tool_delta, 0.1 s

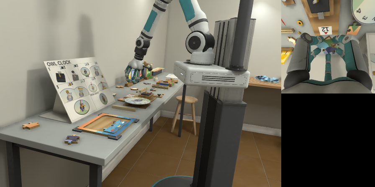R -38 265 1492, -21 96 18, -96 -17 -20, 50, tips 0 -33 147, 30 -10 147, 19 26 147, -19 27 147, -30 -9 147. Base. Camera 388, 1 23 97, 100 -6 0

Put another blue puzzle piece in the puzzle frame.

R549521493499504520485t500503498i497501499m499496499r501497499l503501499 B500500500
